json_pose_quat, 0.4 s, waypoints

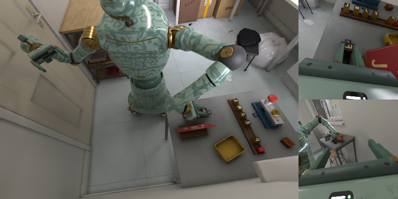R 358 -344 299, 49 87 -7, 87 -49 6, 110. L 442 388 43, -20 78 -59, 97 24 -1, 23. Base. Camera 784 205 732, -49 -14 -86, -11 99 -9
{"right": {"position": [0.358, -0.344, 0.299], "rotation": [0.325, -0.621, -0.387, -0.599], "gripper": 0.110}, "left": {"position": [0.442, 0.388, 0.043], "rotation": [0.359, -0.549, -0.702, -0.277], "gripper": 0.023}, "base": [0.000, 0.000, 0.000]}

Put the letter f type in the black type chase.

{"left": {"position": [0.442, 0.390, 0.037], "gripper": 0.013}}
